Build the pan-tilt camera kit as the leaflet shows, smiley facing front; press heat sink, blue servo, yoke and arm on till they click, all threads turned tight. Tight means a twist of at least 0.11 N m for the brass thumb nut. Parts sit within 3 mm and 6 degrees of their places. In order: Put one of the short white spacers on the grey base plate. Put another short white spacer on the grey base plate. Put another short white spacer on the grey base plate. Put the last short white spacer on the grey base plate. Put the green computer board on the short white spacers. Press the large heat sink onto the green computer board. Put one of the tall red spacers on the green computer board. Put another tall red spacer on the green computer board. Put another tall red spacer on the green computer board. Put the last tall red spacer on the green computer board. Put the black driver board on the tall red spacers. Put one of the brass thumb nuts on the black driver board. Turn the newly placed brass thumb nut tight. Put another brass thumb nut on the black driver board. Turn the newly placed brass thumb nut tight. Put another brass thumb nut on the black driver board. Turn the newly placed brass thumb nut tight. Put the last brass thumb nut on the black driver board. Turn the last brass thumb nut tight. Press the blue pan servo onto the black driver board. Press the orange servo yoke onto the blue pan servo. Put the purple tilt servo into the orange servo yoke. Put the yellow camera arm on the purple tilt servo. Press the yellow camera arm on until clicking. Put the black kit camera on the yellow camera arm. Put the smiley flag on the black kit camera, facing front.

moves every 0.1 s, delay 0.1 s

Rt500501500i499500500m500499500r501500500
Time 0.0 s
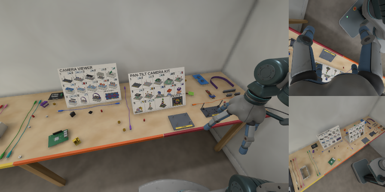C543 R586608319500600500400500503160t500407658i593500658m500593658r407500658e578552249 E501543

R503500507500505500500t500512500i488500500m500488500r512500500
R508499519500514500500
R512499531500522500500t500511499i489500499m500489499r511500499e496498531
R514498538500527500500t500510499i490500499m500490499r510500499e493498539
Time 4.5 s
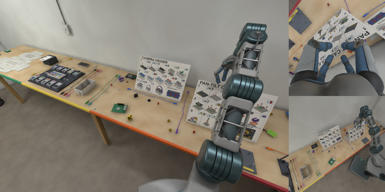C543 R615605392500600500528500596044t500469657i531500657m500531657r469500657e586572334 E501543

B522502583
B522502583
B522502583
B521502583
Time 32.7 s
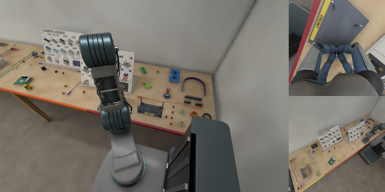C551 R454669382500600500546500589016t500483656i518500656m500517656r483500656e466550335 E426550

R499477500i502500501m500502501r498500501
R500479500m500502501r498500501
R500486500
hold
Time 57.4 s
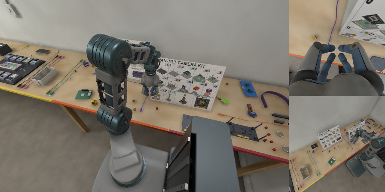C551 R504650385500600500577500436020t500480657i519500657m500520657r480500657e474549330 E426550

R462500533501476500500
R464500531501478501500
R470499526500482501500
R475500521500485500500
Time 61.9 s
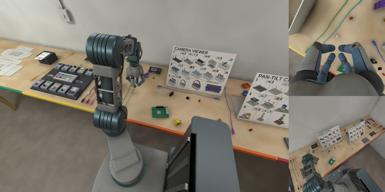C551 R485650402500600501596500472020t500480657i519500657m500520657r480500657e470552338 E426550

R499510503500514500500
R499512503500518500500
R499511503500518500500
R499511503500518500500
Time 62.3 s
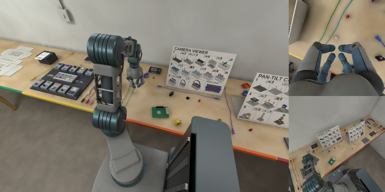C551 R485654403500600500587500451020t500480657i519500657m500520657r480500657e470554341 E426550

R499512503500518500500
R499512503500517500500
R498511503500517500500
R498511504500518500500
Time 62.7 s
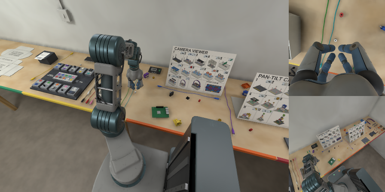C551 R484659404500600500572500430020t500480657i519500657m500520657r480500657e470556345 E426550

R499513504500517500500
R498518505500511500500
R498523505
R498521505
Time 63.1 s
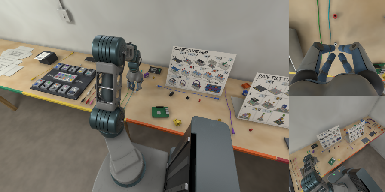C551 R483667406500600500559500419020t500480657i519500657m500520657r480500657e470559350 E426550

R499515503
R499508502
hold
R500500500
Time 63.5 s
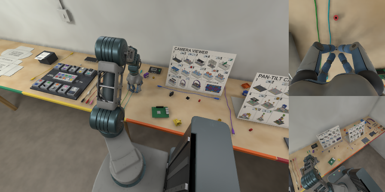C551 R483671407500600500559500420020t500480657i519500657m500520657r480500657e471561352 E426550

hold
hold
R500501500
R500503500
R500505500
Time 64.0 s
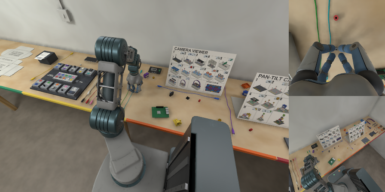C551 R483671407500600500559500420020t500480657i519500657m500520657r480500657e471561352 E426550

R500506500
R500506500
R500505500
R500505500
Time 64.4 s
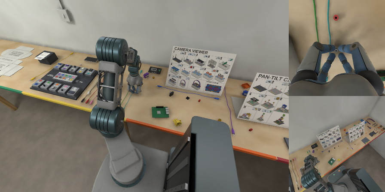C551 R483673407500600500559500420020t500480657i519500657m500520657r480500657e471562353 E426550

R500505500
R500505500
hold
R500500500
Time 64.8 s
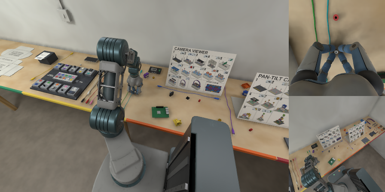C550 R483675407500600500559500420020t500480657i519500657m500519657r480500657e471562355 E426550

hold
hold
Rm500501500
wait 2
R499500499t500503500i497500500m500497500r503500500
R499501499t500504500i496500500m500495500r505500500
Rt500504500i495500500r505500500
Ri498500500m500498500r502500500
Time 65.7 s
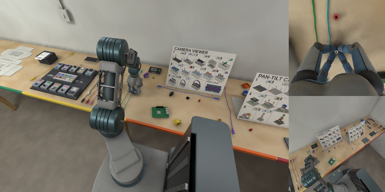C550 R483675407500600500559500420015t500483657i517500657m500517657r483500657e471562354 E426550

Rt500503499i495500498m500495498r505500498
Rt500506497i491500495m500491495r509500495
Ri491500496m500491496
Rm500493497
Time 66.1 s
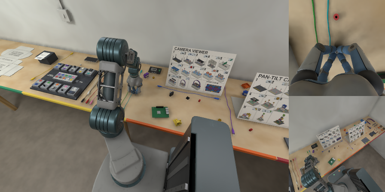C551 R483676407500600500559500420008t500486656i513500656m500513656r487500656e471562354 E426550

Ri493500497r507500497
R500493500m500494497
R500481500
R502468498
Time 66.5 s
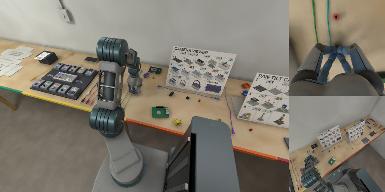C551 R483674407500600500559500420007t500486656i513500656m500513656r487500656e471561352 E426550

R506457495500498499500
R514455488500495500500
R523459480500492500500
R532470472499491500500
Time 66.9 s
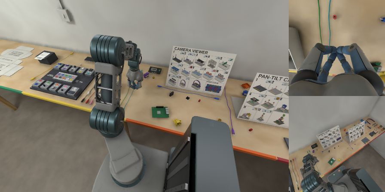C551 R487657403500600501563501422007t500486656i513500656m500513656r487500656e471554341 E426550

R537482466499491500500
R541493463499491500500
R542498462500491500500
R541499462499491500500
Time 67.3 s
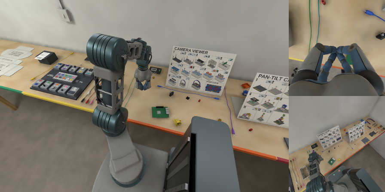C551 R500650391500600501572500430007t500486656i513500656m500513656r487500656e473551333 E426550

R541499462499491500500
R542500462499491500500
R542500462500491500500
R542500463500490499500
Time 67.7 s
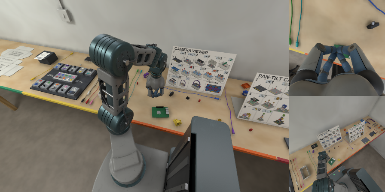C551 R520650373500600501581500442007t500486656i513500656m500513656r487500656e479549325 E426550

R542500463499490499500
R541500463499491500500
R541500462499491500500
R541500462500491500500
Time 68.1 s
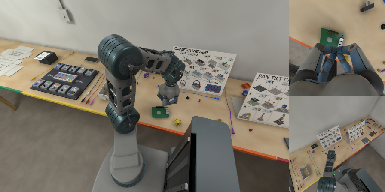C551 R537650357500600501589500454007t500486656i513500656m500513656r487500656e486548323 E426550

R541500463500491500500
R541499464499491499500
R538499466499492499500
R532500471500493499500
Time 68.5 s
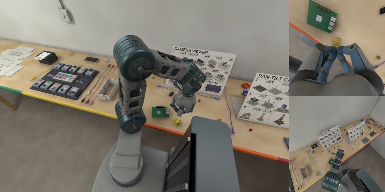C551 R552650343500600500593500464007t500486656i513500656m500513656r487500656e493548322 E426550

R526500476500494500500
R518500484500496500500
R508500493
R502500498
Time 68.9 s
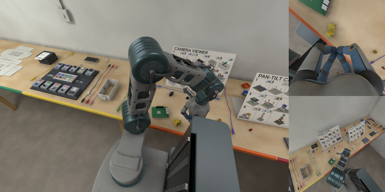C551 R564650333500600501596500473007t500486656i513500656m500513656r487500656e502549320 E426550

R500499500499500499500
R500500500
hold
hold
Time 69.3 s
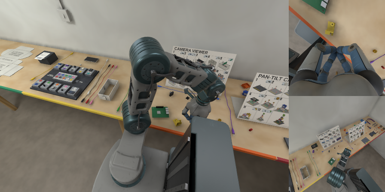C551 R564650332501600500596499473007t500486656i513500656m500513656r487500656e502549320 E426550

B497500500
B491500500
B483500500
B477500500
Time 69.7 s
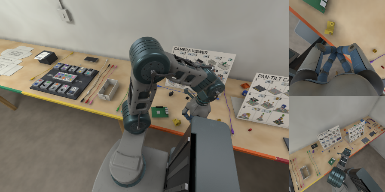C551 R564650332501600500596499473007t500486656i513500656m500513656r487500656e503549320 E426550

B471500500
B465500500
B459500500
Rt500503499i493499496r507499496 B454500500
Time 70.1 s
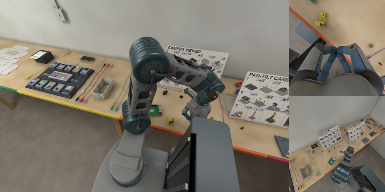C551 R564650332501600500596499473007t500486656i513500656m500513656r487500656e502549320 E426550

B449500500
B444500500
B440500500
B437500500
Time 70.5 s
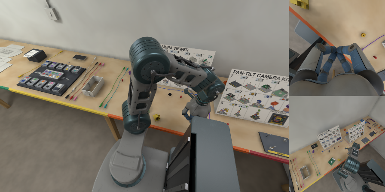C551 R564650332501600500596499473007t500486656i513500656m500513656r487500656e506549319 E426550

B434500500
Ri493499497r507499497 B432500500
B430500500
Ri493499497r507499497 B429500500
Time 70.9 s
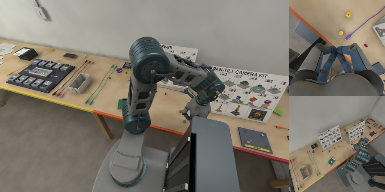C551 R564650333501600500596499473007t500486656i513500656m500513656r487500656e506549319 E426550

Ri493499496r507499496 B428500500
Ri493499496r507499496 B428500500
Ri493499496m500495497r507499496 B429500500
Ri493499496r507499496 B431500500
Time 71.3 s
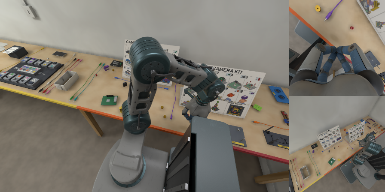C551 R564650333501600500596499473007t500486656i513500656m500513656r487500656e506549319 E426550

Ri493499497r507499497 B434500500
Ri493499497r507499497 B436500500
Ri493499497m500495498r507499497 B439500500
Ri493499496r507499497 B443500500
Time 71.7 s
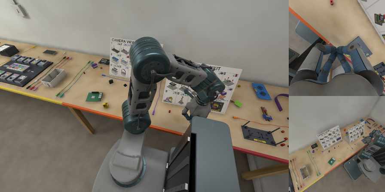C551 R564650333501600500596499473007t500486656i513500656m500513656r487500656e505549319 E426550

Ri493499496r507499497 B447500500
Ri493499496r507499496 B452500500
Ri493499496r507498496 B457500500
Rt500504498i493498496r507498496 B463500500
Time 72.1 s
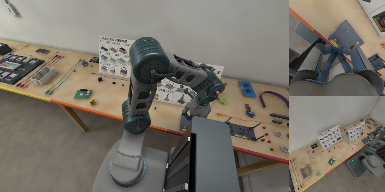C550 R564650333501600500596499473008t500486656i513500656m500513656r487500656e504549320 E426550

Ri493498496r507498496 B469500501
Ri493498496r507498496 B475500501
Ri493499497r507499497 B481500500
Ri493499497r507499497 B488500500
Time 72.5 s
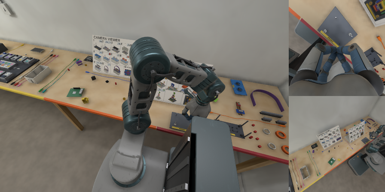C551 R564650333501600500596499473007t500487656i513500656m500513656r487500656e503549320 E426550

Ri493499497r507499497 B495500500
Ri493499496r507498496
Ri493499496r507498496
Ri493499496r507498496
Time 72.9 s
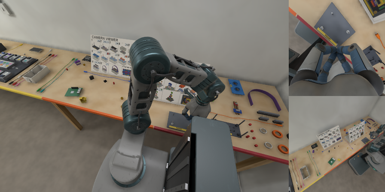C551 R564650333501600500596499473007t500487656i513500656m500513656r487500656e502549320 E426550

Ri493499496r507499496
Ri493499497r507499497
Ri493499497r507499497
Ri493499497r507499497
Ri493499496r507498496
Ri493498496r507498496
Ri493498496m500494497r507498496
R500504500i493499496r507499496
R501513499i493499497r507499497
R502521498i493499497r507499497
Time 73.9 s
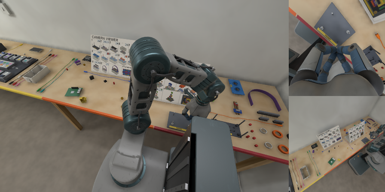C551 R564651333501600500596499473007t500487656i513500656m500513656r487500656e504549320 E426550

R503523498500500501500i493499497r507498497
R503518498i493498496r507498496
R501509499i493498496r507498496
Ri493498496r507498496
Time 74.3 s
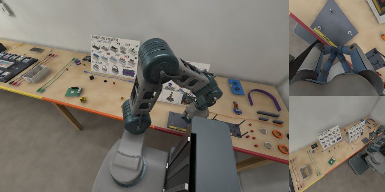C551 R565659332500600500596500473007t500487656i513500656m500513656r487500656e509550321 E426550

Ri493498497r507498497
Ri493498497r507498497
Ri493498497r507498497
Ri493498496r507498496
Ri493498496r507498496
Ri493498496r507498496
Ri493498496r507498496
Ri493498497r507498497
Ri493498497r507498497
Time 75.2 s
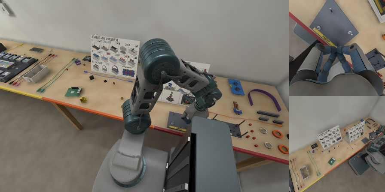C551 R565659332500600500596500473007t500487656i513500656m500513656r487500656e509550321 E426550

R500502500i493498497r507498497
R500503501i493498496r507498496
R500504501i493498496r507498496
R500504501i493498496r507498496
R500505500i493498496r507498496
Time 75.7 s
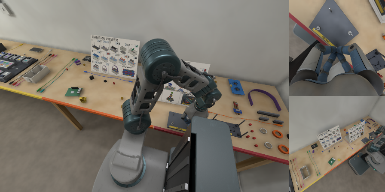C551 R565661332500600500596500473007t500487656i513500656m500513656r487500656e510551321 E426550

R500505500i493498497r507498497
R500505500i493498497r507498497
R500505500i493498497r507498497
R499505500i493498496r507498496
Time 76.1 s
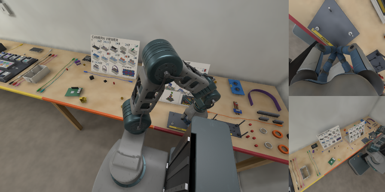C551 R565663332500600500596500473007t500487656i513500656m500513656r487500656e511551322 E426550

R499505500i493498496r507498496
R500505500i493498496r507498496
R501505500i493498497r507498497
R500505500i493498497r507498497
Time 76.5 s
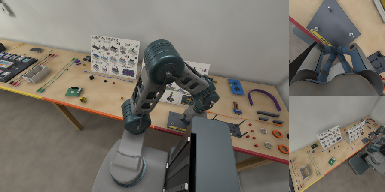C551 R565665332500600500596500473007t500487656i513500656m500513656r487500656e513552322 E426550

R500504500i493498497r507498497
R500504500i493498496r507498496
R500505500i493498496r507498496
R500505500i493498496r507498496
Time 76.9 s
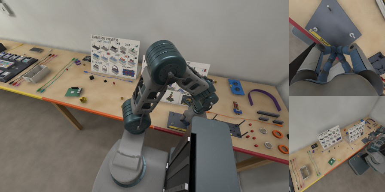C551 R565667332500600500596500473007t500487656i513500656m500513656r487500656e514552322 E426550

R500505500i493498496r507498496
R500505500i493498497r507498497
R500505500i493498497r507498497
R500505500i493498497r507498497
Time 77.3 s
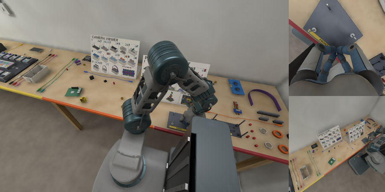C551 R565669332500600500596500473007t500487656i513500656m500513656r487500656e516553323 E426550

R500505500i493498496r507498496
R500505500i493498496r507498496
R500505500i493498496r507498496
R500505500i493498496r507498496
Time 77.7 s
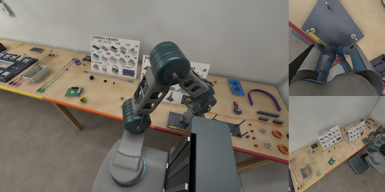C551 R565671332500600500596500473007t500487656i513500656m500513656r487500656e517553323 E426550

R500505500i493498497r507498497
R500505500i493498497r507498497
R500505500i493498497r507498497
R500503500i493498496r507498496
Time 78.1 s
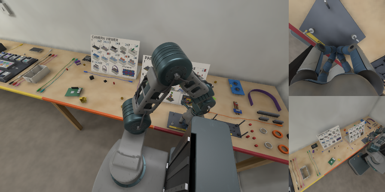C551 R565673332500600500596500473007t500487656i513500656m500513656r487500656e518554323 E426550

R500500500i493498496r507498496
Ri493498496r507498496
Ri493498497r507498497
Ri493498497r507498497
Ri493498497r507498497
Ri493498496r507498496
Rt500502499i496499498m500497498r504499498
Rt500501500i499500500m500499500r501500500
Rt500498500i502500500m500502500r498500500
Rt500496500i504500500m500504500r496500500
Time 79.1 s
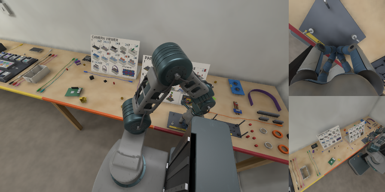C551 R565673332500600500596500473008t500486657i514500657m500514656r486500657e518554323 E426550

hold
Rt500498500m500502500
hold
hold
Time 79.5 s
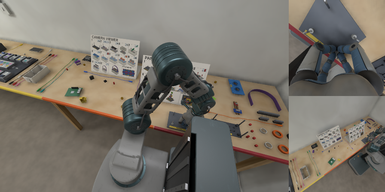C551 R565673332500600500596500473015t500483656i517500656m500517656r483500656e518554323 E426550

R500498500
R500493500
R500486500t500499500i502500500m500502500r499500500
R499480500t500498501i502500501m500502501r498500501
R500477500t500498501i502500501m500502501r498500501
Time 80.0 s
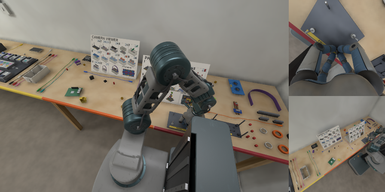C551 R565669332500600500596500473016t500482656i518500656m500518656r482500656e514552322 E426550

R500477500m500502501r498500501
R500482500
R500491500t500499500i501500500
hold
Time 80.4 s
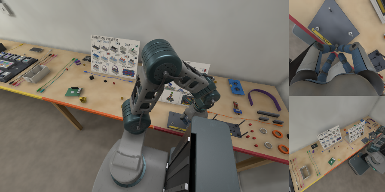C551 R565661332500600500596500473019t500481657i519500657m500519657r481500657e510551321 E426550

hold
hold
R499488502500498500500
R498474504500496500500
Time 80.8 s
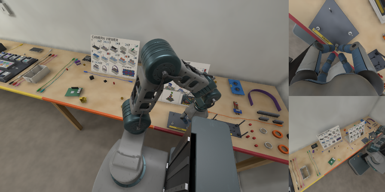C551 R565660332500600500596500473020t500480657i520500657m500520657r481500657e509550321 E426550

R497460506500494500500
R496453506500493500500
R496448507500492500500
R496445508500492500500
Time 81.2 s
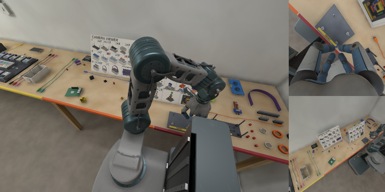C551 R564643335501600500598499482021t500480657i520500657m500520657r481500657e498548320 E426550

R496444508500492501500
R496445509500491501500
R494446511500491501500
R492448516500492501500
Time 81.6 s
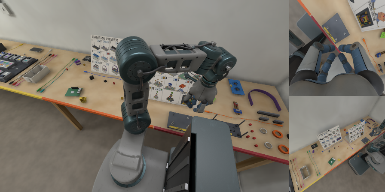C551 R562620338501600500600499494021t500480657i520500657m500520657r481500657e492548318 E426550

R487455525500492500500
R482465534500491500500
R477478543500491501500
R475490548500492501500
